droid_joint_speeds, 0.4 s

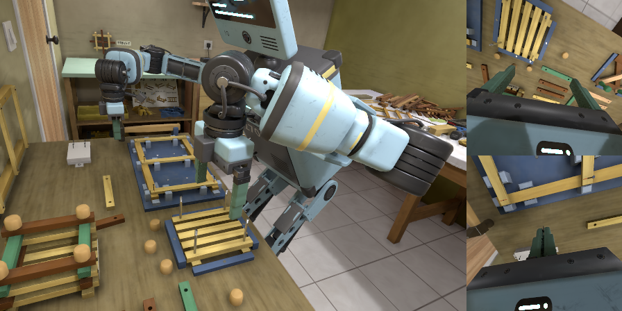R joints 134 45 -96 99 -81 91 -117, 537 -234 94, -1 0 -100, 17 99 0, 2. L joints 145 57 -90 100 105 -106 45, 500 329 209, 0 0 -100, 0 100 0, 110. Torso joints 316. Base. Camera 742 682 505, -54 -71 -45, -82 56 11

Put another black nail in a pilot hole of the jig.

[0.01, -0.01, 0.09, 0.71, 0.07, -0.03, 0.74, 1.00, 0.00, 0.00, 0.00, 0.00, 0.00, 0.00, 0.00, 0.00, 0.000, 0.000, 0.000, 0.000]
